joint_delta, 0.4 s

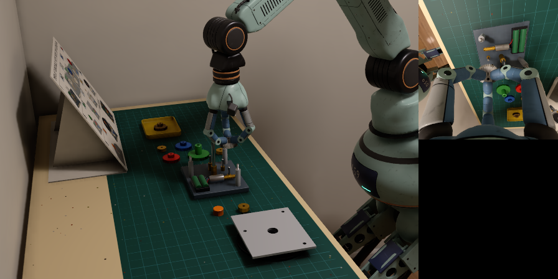R joints -18 19 90 -4 61 58, 472 154 99, -1 -1 -100, 79 -61 -1, 10, tips 0 -13 131, 11 6 131, -12 6 132. Torso joints 187. Base. Camera 779 1306 621, -20 -90 -40, -97 23 -3

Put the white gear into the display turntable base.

R504532537499429500490t500506496i492495494m508495494
